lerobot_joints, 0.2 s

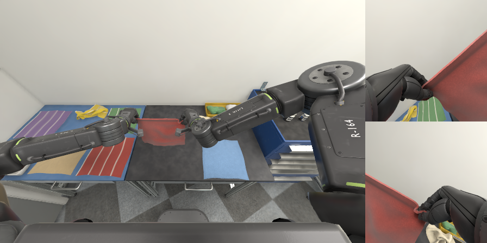R joints 102 25 -126 125 11 -69 137, 498 0 1093, 35 34 -87, 93 0 37, 0, tips 13 30 105, 22 40 105, 5 39 106, -9 36 47, -18 35 43. L joints 64 66 -83 134 11 -72 81, 499 216 1094, 37 5 -93, -93 0 -38, 0, tips 12 -33 106, 20 -43 106, 4 -42 106, -8 -36 47, -18 -35 43. Torso joints 861. Base. Head 0 50. Camera 131 1 1526, 64 0 -77, 0 -100 0
{"right_j1.pos": 102.0, "right_j2.pos": 25.3, "right_j3.pos": -126.1, "right_j4.pos": 125.2, "right_j5.pos": 11.4, "right_j6.pos": -68.8, "right_j7.pos": 136.5, "right_grip.pos": 0, "right_thumb_x.pos": 13.1, "right_thumb_y.pos": 30.0, "right_thumb_z.pos": 105.3, "right_index_x.pos": 21.6, "right_index_y.pos": 40.0, "right_index_z.pos": 104.9, "right_middle_x.pos": 4.7, "right_middle_y.pos": 39.5, "right_middle_z.pos": 105.5, "right_ring_x.pos": -8.6, "right_ring_y.pos": 36.1, "right_ring_z.pos": 47.3, "right_little_x.pos": -18.3, "right_little_y.pos": 35.1, "right_little_z.pos": 42.7, "left_j1.pos": 63.8, "left_j2.pos": 65.6, "left_j3.pos": -83.0, "left_j4.pos": 134.1, "left_j5.pos": 11.5, "left_j6.pos": -71.7, "left_j7.pos": 81.2, "left_grip.pos": 0, "left_thumb_x.pos": 12.0, "left_thumb_y.pos": -32.7, "left_thumb_z.pos": 105.6, "left_index_x.pos": 19.7, "left_index_y.pos": -42.6, "left_index_z.pos": 105.7, "left_middle_x.pos": 3.6, "left_middle_y.pos": -42.2, "left_middle_z.pos": 105.8, "left_ring_x.pos": -8.4, "left_ring_y.pos": -36.3, "left_ring_z.pos": 46.9, "left_little_x.pos": -18.1, "left_little_y.pos": -34.7, "left_little_z.pos": 42.8, "t1.pos": 860.5, "forward.pos": 0.0, "left.pos": 0.0, "turn_left.pos": 0.0, "pan.pos": -0.1, "tilt.pos": 50.1}

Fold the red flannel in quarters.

{"right_j1.pos": 102.0, "right_j2.pos": 25.4, "right_j3.pos": -126.2, "right_j4.pos": 125.2, "right_j5.pos": 11.4, "right_j6.pos": -68.7, "right_j7.pos": 136.5, "right_grip.pos": 0, "right_thumb_x.pos": 14.4, "right_thumb_y.pos": 49.5, "right_thumb_z.pos": 97.8, "right_index_x.pos": 16.8, "right_index_y.pos": 30.9, "right_index_z.pos": 100.5, "right_middle_x.pos": 3.9, "right_middle_y.pos": 32.0, "right_middle_z.pos": 100.5, "right_ring_x.pos": -8.7, "right_ring_y.pos": 36.3, "right_ring_z.pos": 47.2, "right_little_x.pos": -18.0, "right_little_y.pos": 35.1, "right_little_z.pos": 42.6, "left_j1.pos": 63.7, "left_j2.pos": 65.8, "left_j3.pos": -83.0, "left_j4.pos": 134.1, "left_j5.pos": 11.4, "left_j6.pos": -71.3, "left_j7.pos": 81.2, "left_grip.pos": 0, "left_thumb_x.pos": 14.4, "left_thumb_y.pos": -53.1, "left_thumb_z.pos": 97.9, "left_index_x.pos": 17.0, "left_index_y.pos": -32.5, "left_index_z.pos": 101.6, "left_middle_x.pos": 3.9, "left_middle_y.pos": -34.2, "left_middle_z.pos": 101.1, "left_ring_x.pos": -8.5, "left_ring_y.pos": -36.2, "left_ring_z.pos": 46.6, "left_little_x.pos": -17.7, "left_little_y.pos": -34.7, "left_little_z.pos": 43.2, "t1.pos": 860.5, "forward.pos": 0.0, "left.pos": 0.1, "turn_left.pos": 0.0, "pan.pos": 0.0, "tilt.pos": 50.1}
